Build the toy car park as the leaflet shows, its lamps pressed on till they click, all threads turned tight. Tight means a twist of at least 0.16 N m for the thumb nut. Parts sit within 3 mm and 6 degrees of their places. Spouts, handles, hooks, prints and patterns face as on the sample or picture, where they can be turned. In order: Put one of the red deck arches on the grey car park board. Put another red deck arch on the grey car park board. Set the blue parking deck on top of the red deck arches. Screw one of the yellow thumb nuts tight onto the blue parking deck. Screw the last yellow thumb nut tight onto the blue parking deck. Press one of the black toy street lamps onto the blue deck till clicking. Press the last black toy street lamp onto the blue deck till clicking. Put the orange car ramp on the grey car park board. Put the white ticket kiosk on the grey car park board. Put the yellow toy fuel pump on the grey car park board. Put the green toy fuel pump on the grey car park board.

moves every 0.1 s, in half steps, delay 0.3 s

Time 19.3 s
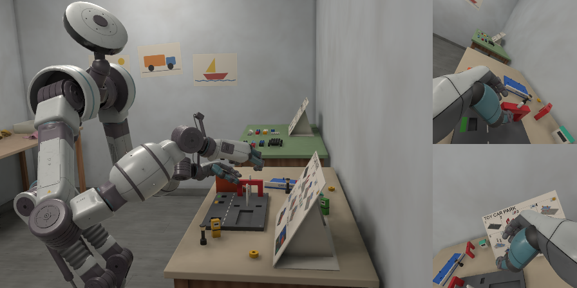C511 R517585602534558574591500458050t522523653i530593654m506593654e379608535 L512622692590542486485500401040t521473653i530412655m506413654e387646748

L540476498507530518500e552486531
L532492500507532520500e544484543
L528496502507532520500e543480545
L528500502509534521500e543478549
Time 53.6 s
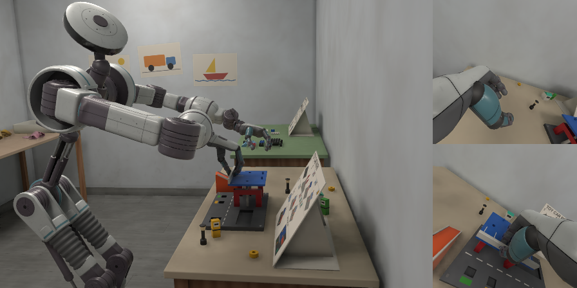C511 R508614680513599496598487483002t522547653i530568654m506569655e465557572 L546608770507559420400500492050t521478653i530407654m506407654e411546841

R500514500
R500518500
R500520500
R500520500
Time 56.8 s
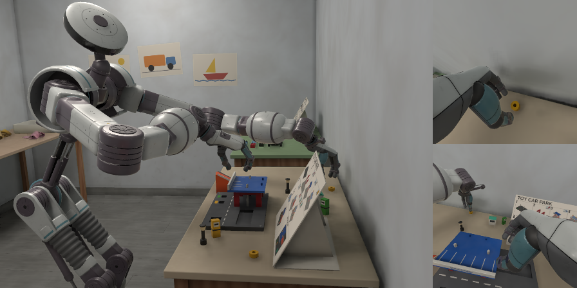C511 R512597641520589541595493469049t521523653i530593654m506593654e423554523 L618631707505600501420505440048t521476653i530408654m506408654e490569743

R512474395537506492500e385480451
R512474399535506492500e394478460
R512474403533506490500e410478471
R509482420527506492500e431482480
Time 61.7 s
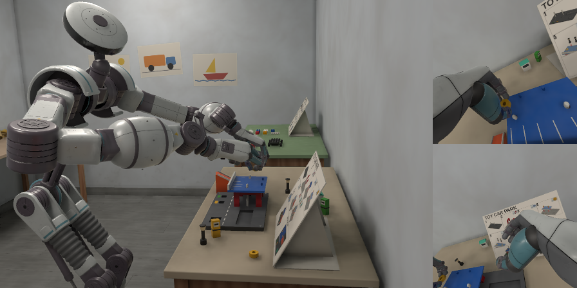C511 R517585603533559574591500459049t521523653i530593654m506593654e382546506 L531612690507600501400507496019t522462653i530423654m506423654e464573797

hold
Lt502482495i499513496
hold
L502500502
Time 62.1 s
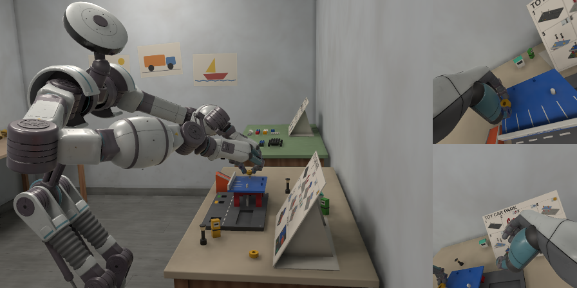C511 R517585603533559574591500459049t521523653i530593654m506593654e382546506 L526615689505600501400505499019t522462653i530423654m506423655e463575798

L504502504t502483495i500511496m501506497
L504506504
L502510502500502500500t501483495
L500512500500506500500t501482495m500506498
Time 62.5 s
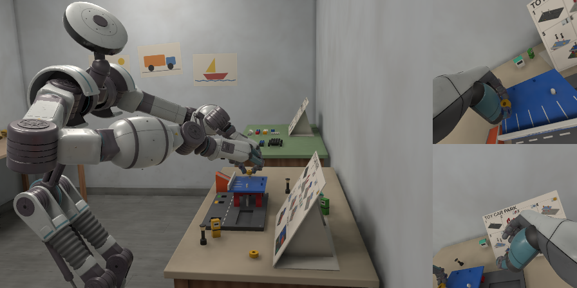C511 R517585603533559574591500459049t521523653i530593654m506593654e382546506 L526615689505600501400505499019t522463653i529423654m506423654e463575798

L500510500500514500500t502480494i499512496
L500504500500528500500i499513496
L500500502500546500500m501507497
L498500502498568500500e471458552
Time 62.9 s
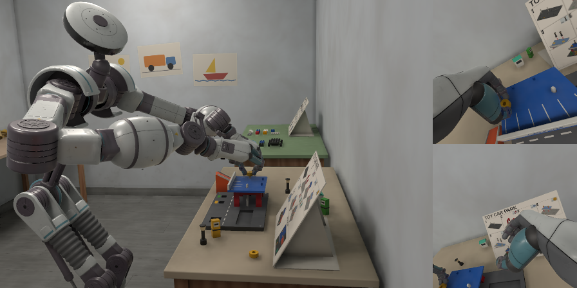C511 R517585603533559574591500459049t521523653i530593654m506593654e382546506 L527617689505600501400505504019t522462653i530424654m506423654e462575800

L498500504498584500500t502481494i499512496
L500500504498578500500
L500498502498564500500
L502498502498538500500
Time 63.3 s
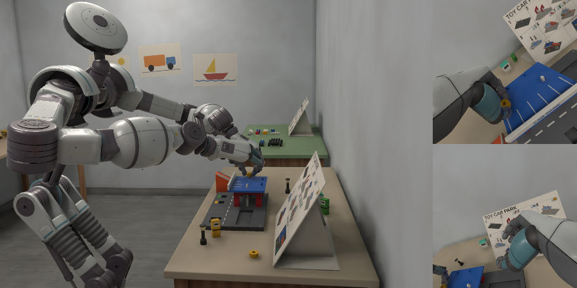C511 R517585603533559574591500459049t521523653i530593654m506593654e382546506 L526617689505600500408504539019t522462653i530423654m506423654e458570806

L502498500498516500500
hold
hold
L500498500498500502500t500488497i500508498m500504499
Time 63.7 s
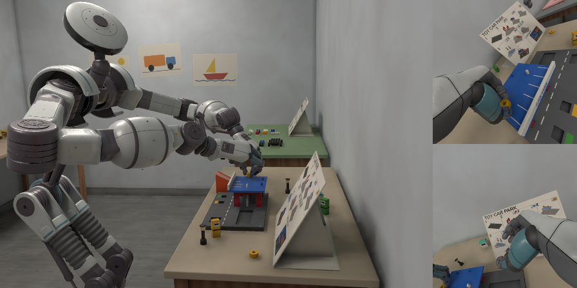C511 R517585603533559574591500459049t521523653i530593654m506593654e382546506 L526617689504600499429504570019t522462653i529423654m506423654e455564812

Lt500498500i500501500m500501500
L506500498t500501500i500499500m500499500
L512502495
L516502495t500500499i500499500m500498500
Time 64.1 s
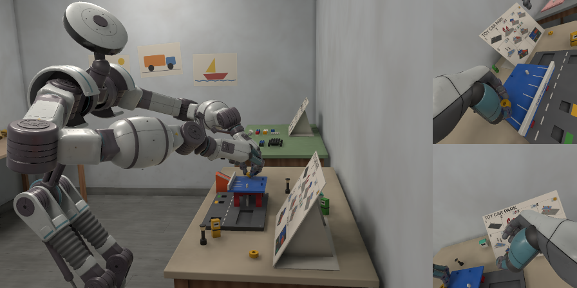C511 R517585603533559574591500459049t521523653i530593654m506593654e382546506 L526617689503600497429504570020t522463653i530422655m506423655e455564812

L520502499498500500500t499498499i500498500m500498500
L528502502496500498500t499499499i500496500m500496500e504494498
L536502502496500496500t499500499i500492500m500492500
L539502492496500496500t499499499
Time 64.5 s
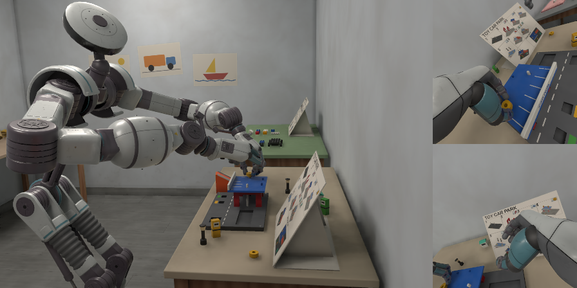C511 R517585603533559574591500459049t521523653i530593654m506593654e382546506 L528617689503600497429504570028t523470654i530422654m506421654e456564811

L533504482496500496500i500495500
L522502469t501496499m500498500
L510502465498500498500t502496500
L494502460498500498500t502497500
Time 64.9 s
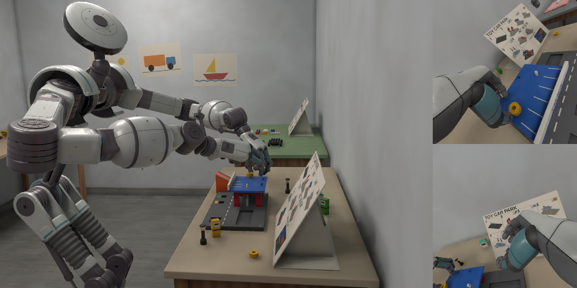C511 R517585603533559574591500459049t521523653i530593654m506593654e382546506 L535617689505600495429507570040t520475653i530414655m506414654e457564810

L480502463498500498500t504498501
L465504474498500498500t505500501
L459504490498500498500t505503501
L459504508498498498500t503505501
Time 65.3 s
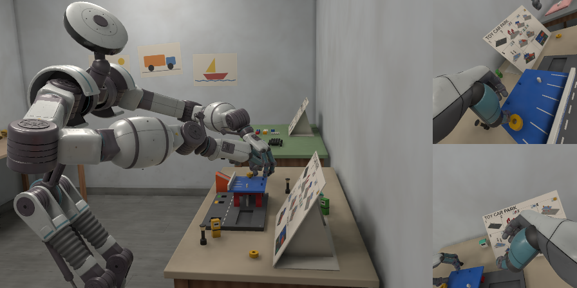C511 R518585603533559574591500459049t521523653i530593654m506593654e382546506 L537617682507600493430510570035t518469652i530413654m506413654e460566806

L465504520498498498500t501507501
L478504533498500498500t499507501
L492504538t498507501
L506502536498500500500t496506501e480480527
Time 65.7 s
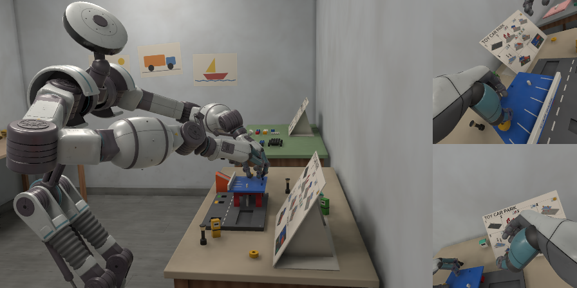C511 R517585603533559574591500459049t521523653i530593654m506593654e382546506 L529617681509599492430512570035t525468653i530413654m506413654e457568808

L516504533498500500500t494504500
L529504526498500498500t493501500
L533504514498500498500t495499499
L536502498t496497499
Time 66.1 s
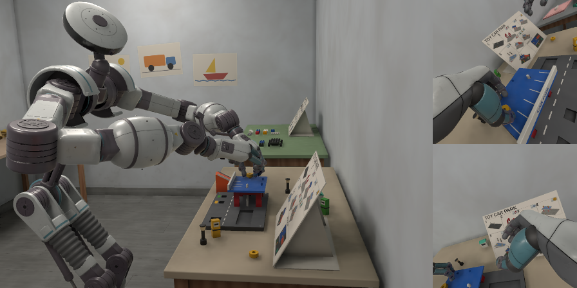C511 R517585603533559574591500459049t521523653i530593654m506593654e382546506 L528617687510599491430513570043t525476654i530413654m506413654e454566812

L533500486498500498500t498496499
L526500473t499495499
L514500465498500498500t501495500
L498502460498500498500t502495500
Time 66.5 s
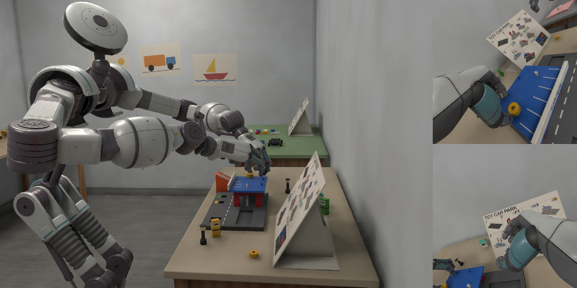C511 R517585603533559574591500459049t521523653i530593654m506593654e382546506 L535618689511599490430515570044t519477653i530413654m506413654e453565813

L482502463498500498500t504495500
L464504472498500498500t505498500
L457504487t506502501
L455502507498500498500t505504501
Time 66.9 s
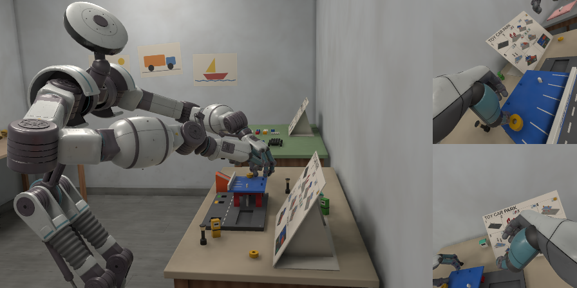C511 R518585603533559574591500459049t521523653i530593654m506593654e382546506 L537618682512599488430517570037t516470653i530413654m506413654e457567808

L463502524t503506501e472488530
L478502535498500498500t501506501e470482534
L492502538t498507501e472482532
L504504536498500500500e478486527
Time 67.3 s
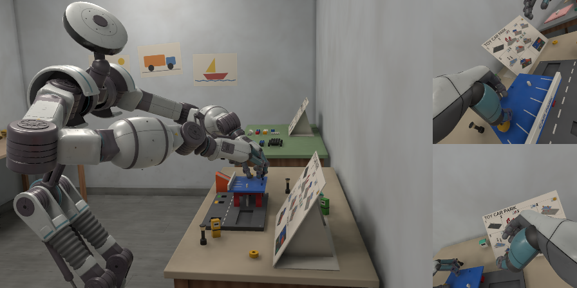C511 R517585603533559574591500459049t521523653i530593654m506593654e382546506 L528618681514598487431519570035t525468653i530413654m506413654e454569810

L516502533498500498500t494505500
L529504526t493502500
L535502516t493499500
L538504502
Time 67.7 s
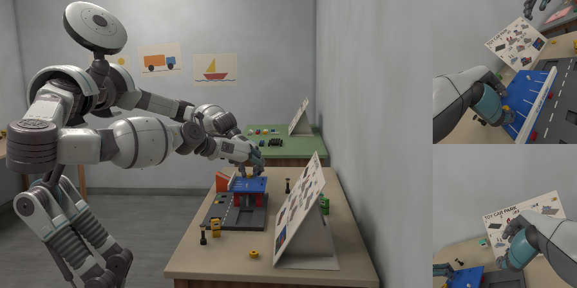C511 R517585603533559574591500459049t521523653i530593654m506593654e382546506 L528618687514598486431520569042t527475654i530413654m506413654e451566815

L535502486t497495499
L528500474t499495499
L516500463t500494499
L498500460t502495499
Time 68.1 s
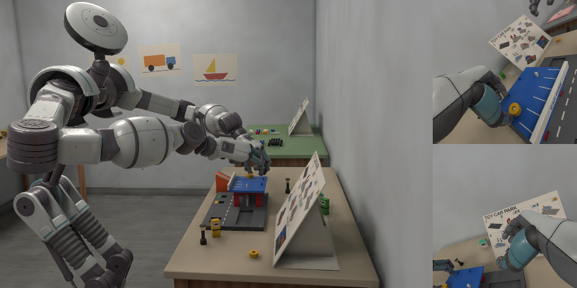C511 R517585603533559574591500459049t521523653i530593654m506593654e382546506 L534618689515598486431521569044t519477654i530413654m506413654e451565815

L482500461t504496500
L467502474t505499500
L457502485t505501501
L458502506t504504501e483494519
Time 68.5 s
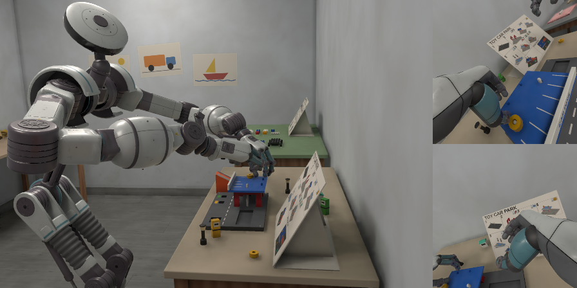C511 R518585603533559574591500459049t521523653i530593654m506593654e382546506 L537618682515598486431521569037t516470652i530413654m506413654e456568809

L465502520500500502500t502502501i500501500m500502500
L474502533504500506500t499499501i500505500m500505500
L482506539509500511500
L494506540515500515500t496499501i500505500m500505500
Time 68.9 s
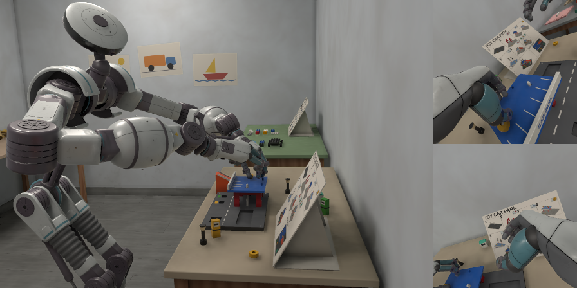C511 R517585603533559574591500459049t521523653i530593654m506593654e382546506 L528618681515598486431521569034t524468653i530413654m506413654e454569811

L502508538519500517500t495501501i500505500m500505500
L506506528513500513500t494503501i500505500m500505500
Lt491504502i500505500m500505500
Lt490505502i500505500m500505500
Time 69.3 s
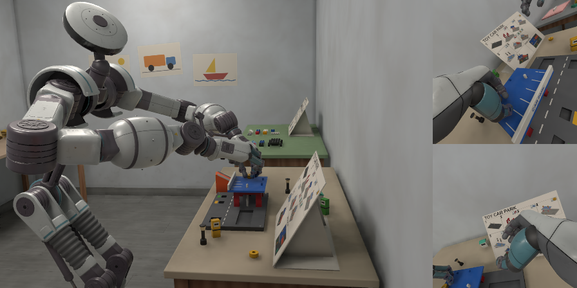C511 R517585602533559574591500459049t521523653i530593654m506593654e382546506 L525619686508599492430511570017t529456652i530418655m506419655e453566813

Lt489505502i500505500m500500499
L505504514t489504502i500505500m500500499
Lt489504502i500505500
Lt488512502i500496500m500503500
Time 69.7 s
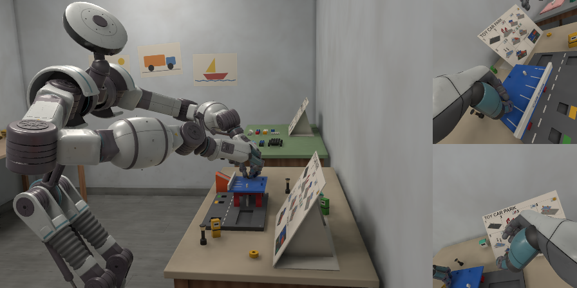C511 R517585602533559574591500459049t521523653i530593654m506593654e382546506 L525619688504600496430505571007t532451651i530425655m506422655e455564812

L507502514t486519502i500491500m500500499
Lt483526501i500487499m500496499
L507502514t481529501i500490500m500493499
L504500508t486520499
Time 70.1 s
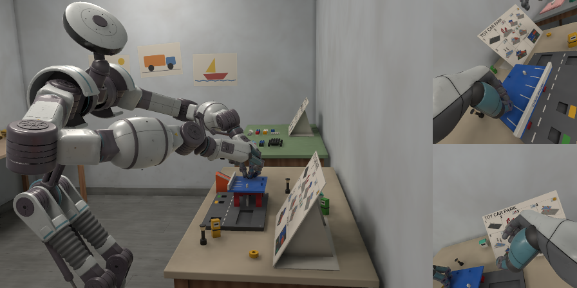C511 R517585602533559574591500459049t521523653i530593654m506593654e382546506 L525619688504600496430505571006t532450651i530427655m506420655e454564812

Lt501502500m500498500
Lt506493501
Lt507490501
hold
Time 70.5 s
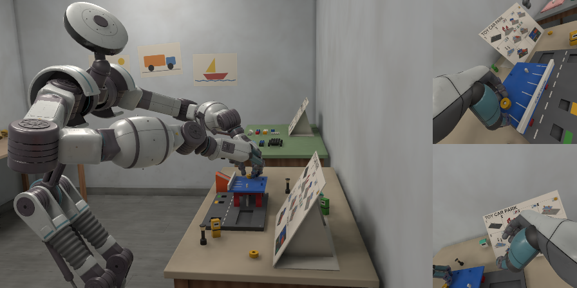C511 R518585603533559574591500459049t521523653i530593654m506593654e383546506 L526619690504600496429505570045t513479652i530415655m506414654e454564813

Lt502497500
Li500502500m500501500
L500502500t501496500i500505500m500504500
Lt500496500
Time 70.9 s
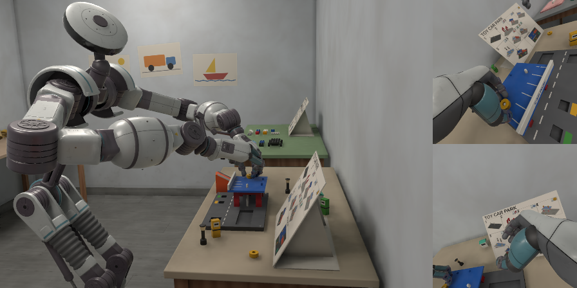C511 R517585603533559574591500459049t521523653i530593654m506593654e382546506 L526619690504600497429505571035t520470653i530415655m506414654e454564813

Lt500496500i500505500m500504500
Lt500496500i500505500m500504500
Lt500496500i501500500m500504500
Lt500496500m500504500
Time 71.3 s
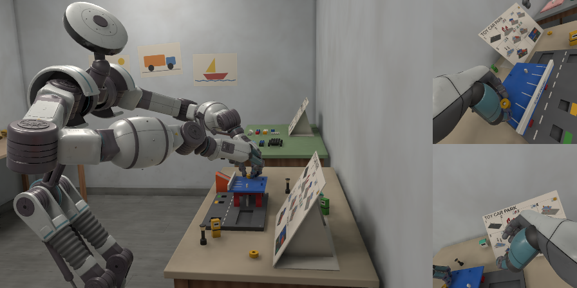C511 R517585603533559574591500459049t521523653i530593654m506593654e382546506 L526619690504600497429505571028t521466653i530419655m506418654e454564813

Lt500501500i500502499m500499500
Lt501488496i499511497m500503498
L500502500500502500500t502480494i499516496m500506498
L500500500500514500500t502478493i499517495m500508497
L500500502500528500500t502477493
L500500502500546500500t502477492i500517494m501508497
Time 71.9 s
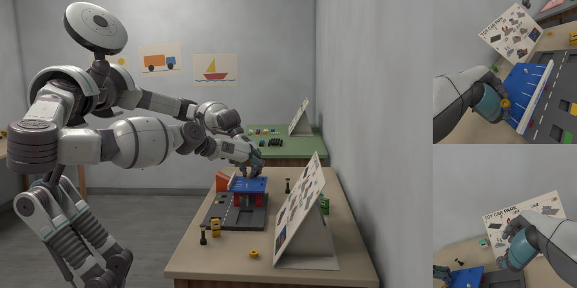C511 R517585603533559574591500459049t521523653i530593654m506593654e382546506 L526619690504600497429505571022t521463653i530420655m506421654e454564813

L500500502500560500500
L500500500500568500500t500475491i500520493m501508497
L498500500500568500500t498471489i499522492m501509497
L498498500500556502500t500469488i499523492e523500477
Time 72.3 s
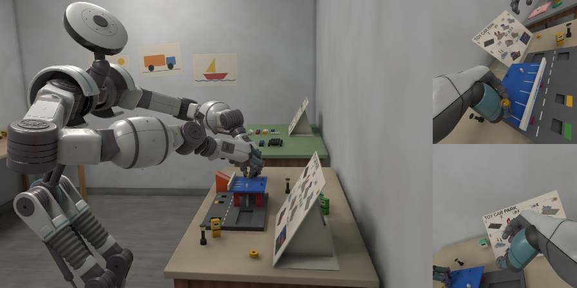C511 R517585603533559574591500459049t521523653i530593654m506593654e382546506 L526620690503600496444505582018t524460653i530422655m505423654e455562813

L498498500500542502500t499470488
L498498500500524500500t499468487i499523491m501510496
hold
hold
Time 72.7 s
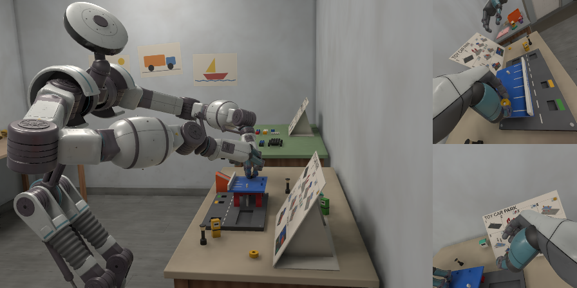C511 R518585603533559574591500459049t521523653i530593654m506593654e382546506 L526620690501600495484505599017t524460653i530422654m505423654e458562810

hold
L496500500502516500500
L496500500502528500500
L496500500502536500500t497468487
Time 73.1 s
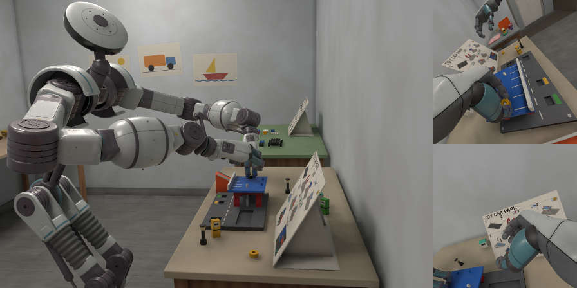C511 R518585603533559574591500459049t521523653i530593654m506593654e382546506 L526620690501600495494505600017t525460653i531422655m505424654e460562808

L496500500500534500500
L496500500500524500500
Lt494468487
hold
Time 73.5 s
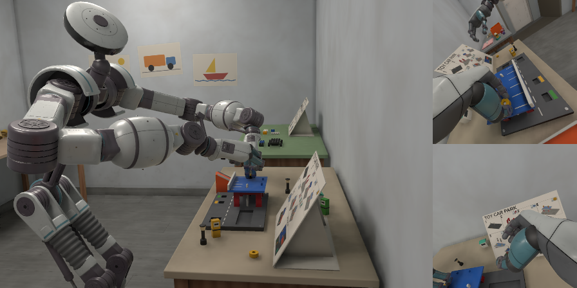C511 R518585603533559574591500459049t521523653i530593654m506593654e382546506 L527620690500600495509505600016t526460653i531422655m505424654e462563805

hold
L496500502502516500500t492468487i499524491e513496489
L496500502502530500500
L496500502502538500500
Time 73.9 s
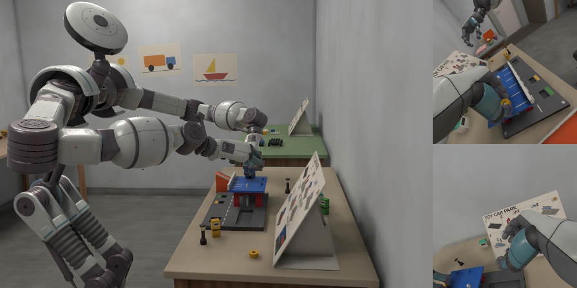C511 R518585603533559574591500459049t521523653i530593654m506593654e382546506 L527620690500600495518505598016t527460653i530422655m505425654e464564803

L496500502502536500500t491469487
L496500502502524500500
Lt488469487
hold
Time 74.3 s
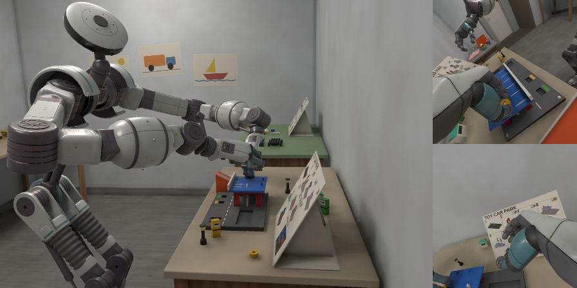C511 R518585603533559574591500459049t521523653i530593654m506593654e382546506 L527620690499600495532505595016t528460653i530422655m505425654e467564800

Lt487469486
R498500498500502500500 Lt496478492i500519493m501506497
R495500486500504500500 L496500504502500500500t496492498i500507498m501502499
R492498467500508500500 L496500504502498500500t499500500i500499500m500499500
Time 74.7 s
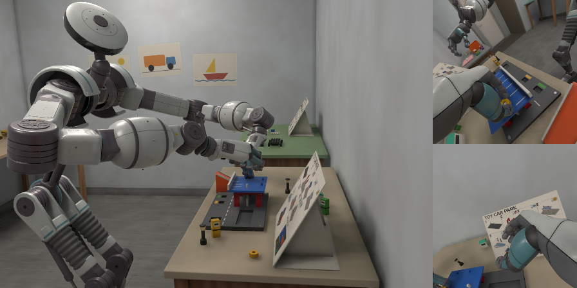C511 R518585603533559574591500459049t521523653i530593654m506593654e382546506 L527620690498600496540505591016t529459653i530422655m505425654e468564798

R487498441500512500500 L494500504502498500500t499501500
R483498421500518500500 Lm500499500
R479500405500520500500 Lt499501500i500500499m500499500
R478500399500522500500 Lt499503500i500497500m500497500
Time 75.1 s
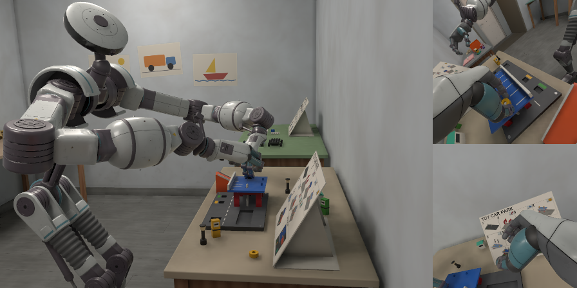C511 R517585598536559572590500455049t521523653i530593654m506593654e380545505 L527620690498600496539504592018t530461653i530420655m505424654e468564798

R478500397500524500500 Lt497507500i500493500m501493500
R478500399500524500500 L500500502t495510500i500492500m501488500
R480498399500522500500 L500500502500500500500t494511500i500491500m501488500
R480500399500522500500 L500496500
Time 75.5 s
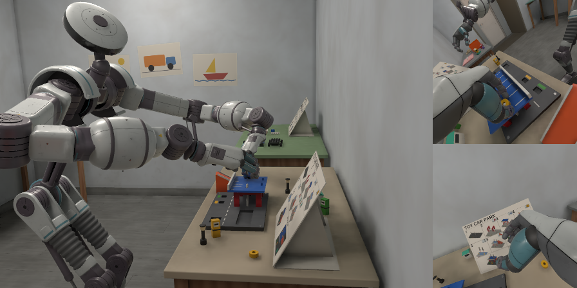C511 R513585579546559567582501443049t521523653i530593654m506593654e368541503 L526620691498600496539504592023t529463653i530418655m505421654e468564798

R480500399500524500500 L500484496500504500500i500497500
R480500399498524500500 L501466488500506500500t498502501
R482500403498522500500 L500450464e523480479
R483500413500520500500 L496446438t499500500e532480466
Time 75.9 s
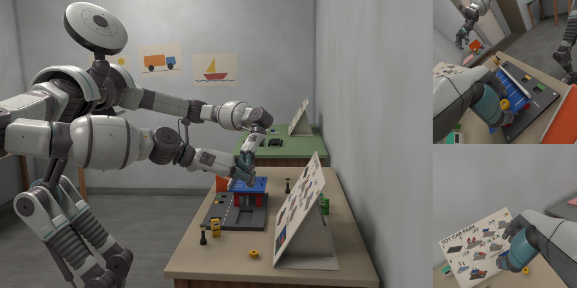C511 R509585558556558559572501431049t521523653i530593654m506593654e356535503 L526619691498600496539504592046t523474653i530409655m506408654e468564798

R488500433500514500500 L493458411500498500500e537490452
R493502455500510500500 L492480397500492500500e537502444
R497502478 L494500389500484500500e536510440
L494510387500480500500e532512440
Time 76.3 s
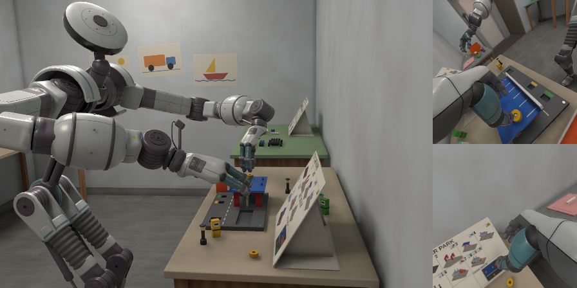C511 R506585538564558550561501421049t521523653i530593654m506593654e348530503 L526609682498600496541504591047t522476654i530408655m506408654e472561794

L493518387498478500500e528514439
L491520387498478498500
L491524387498476498500
L491524387498476498500
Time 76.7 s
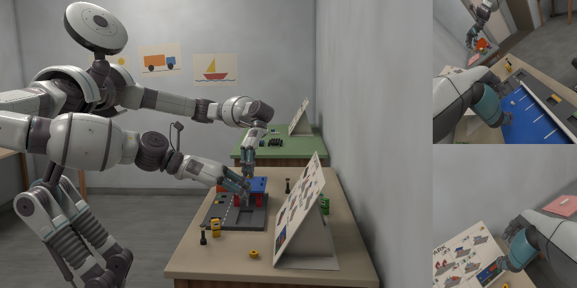C511 R506585534566558548558501419049t521523653i530593654m506593654e346529503 L524609660498600497531504595047t522475653i530408655m506408654e479562782

L492526389498476498500e522514429
L492526389498476498500e522510427
L492526389498474498500e520510423
L492524389498474498500
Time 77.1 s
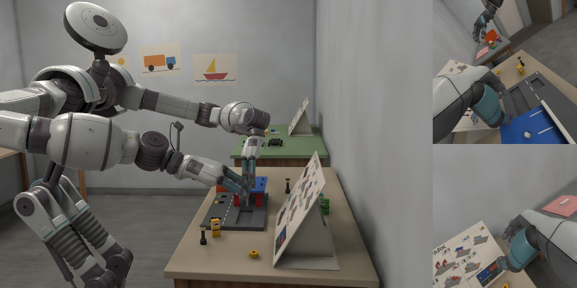C511 R506585534566559548558500419049t521523653i530593654m506593654e346529503 L523614637499600496515504599047t522475653i530408655m506408654e485566768

L492524389498476498500
L492526389500476500500
L491528387500476500500e508514404
L493524387498476498500e504512404
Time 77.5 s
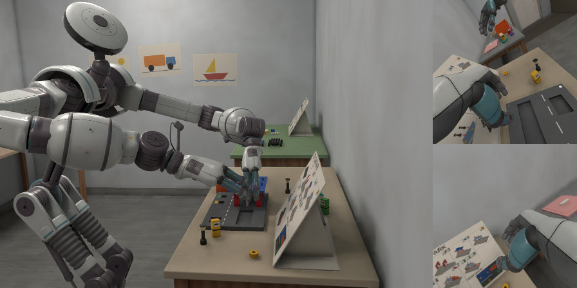C511 R506585534566559548558500419049t521523653i530593654m506593654e346529503 L521619614500600496498504600047t522475653i530408655m506408654e489568752

L492526389498476496500e498514402
L492526389498476498500e492516399
L493526387498474498500e488516395
L492526389500474498500e482516393
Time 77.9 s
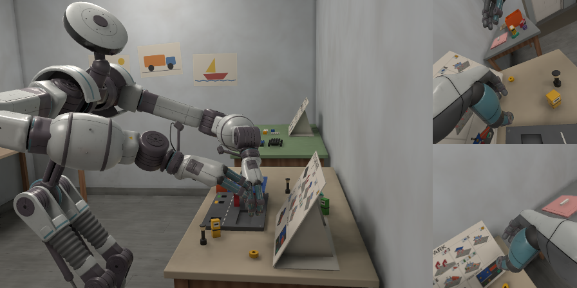C511 R506585534566559548558500419049t521523653i530593654m506593654e346529503 L519625589501600497480503598047t521475653i530408655m506408654e491571727

L492526395500476498500e478514395
L494522403498480498500e478508403
L494520426498484498500e486492425
L497514450498488498500e495476450
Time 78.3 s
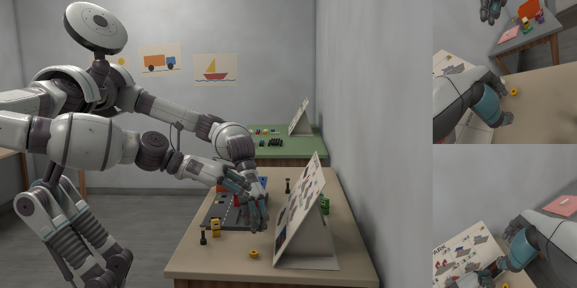C511 R506585534566559548558500419049t521523653i530593654m506593654e346529503 L518630566501600497463503593047t522475653i530408655m506408654e487574705

L501506476e501478476
Le500492492
hold
L500498500500500498500
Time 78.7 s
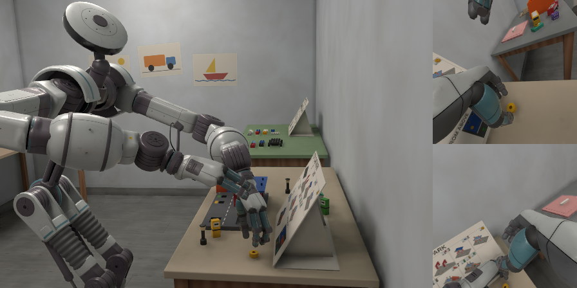C511 R506585534566558548558500419049t521523653i530593654m506593654e346529503 L517632555502600497456504589047t522475653i530408655m506408654e486572694

L500500500
hold
L500502500
L500514502500498500500
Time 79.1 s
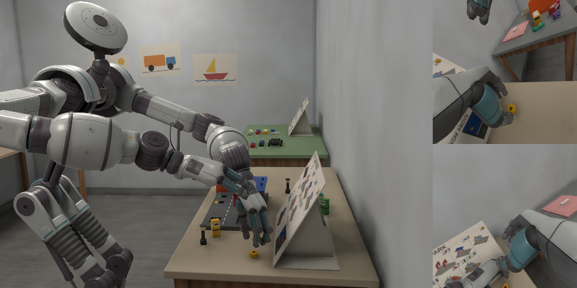C511 R506585534566559548558500419049t521523653i530593654m506593654e346528503 L517632555503600496455504589047t522475653i530408655m506408654e486570693

L502528502t500498500i500502500m500501501
L502540502t500495500i500506500m500504501
L502540500500498500500t500492500i500509500m500508500
L502536500t500490500i500511500m500510500
